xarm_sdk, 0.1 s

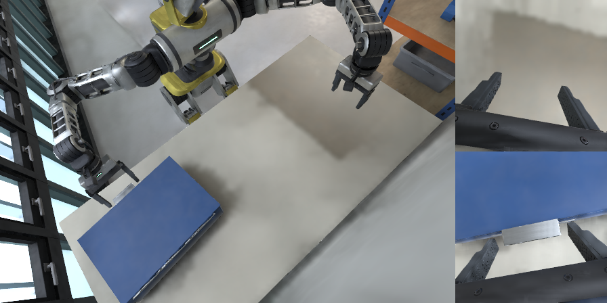R 265 -519 107, 47 6 -88, 12 -99 0, 104. L 530 221 181, -1 0 -100, -100 -1 1, 85. Base. Camera 724 -338 883, -39 19 -90, 63 77 -11
right.set_servo_cartesian([265.4, -518.5, 107.0, -179.9, -28.2, 6.8])
right.set_gripper_position(803)
left.set_servo_cartesian([529.9, 220.6, 181.1, 179.7, -0.1, -89.6])
left.set_gripper_position(660)
base.move(0.0, 0.0, 0.0)

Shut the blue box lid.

right.set_servo_cartesian([249.3, -519.9, 137.0, -179.9, -28.2, 6.8])
left.set_servo_cartesian([530.0, 220.5, 181.3, 179.7, -0.1, -89.6])
